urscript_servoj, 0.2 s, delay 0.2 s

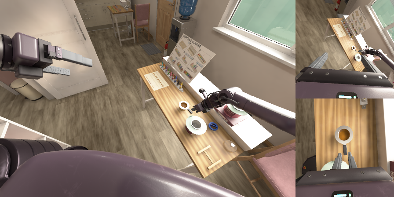R joints 76 42 -103 77 -46 -2 -98, 596 -197 125, 26 23 -94, 67 -74 0, 19. L joints 103 113 -37 144 -81 41 -28, 322 301 575, 66 -31 -69, 3 -90 44, 110. Torso joints 886. Base. Camera 127 21 769, 58 16 -80, 27 -96 0
servoj([1.3346, 0.7254, -1.7938, 1.3377, -0.8007, -0.0412, -1.7116]) # right
rq_move(211) # right
servoj([1.7992, 1.9746, -0.6374, 2.5135, -1.4221, 0.7109, -0.4925]) # left
rq_move(0) # left
set_torso([0.886])
set_base([0.000, 0.000, 0.0000])

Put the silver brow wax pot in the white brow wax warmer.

servoj([1.3180, 0.6873, -1.7989, 1.2907, -0.8046, -0.0446, -1.6991]) # right
rq_move(154) # right
servoj([1.8013, 1.9779, -0.6379, 2.5141, -1.4216, 0.7135, -0.4940]) # left
set_base([0.000, 0.000, 0.0002])
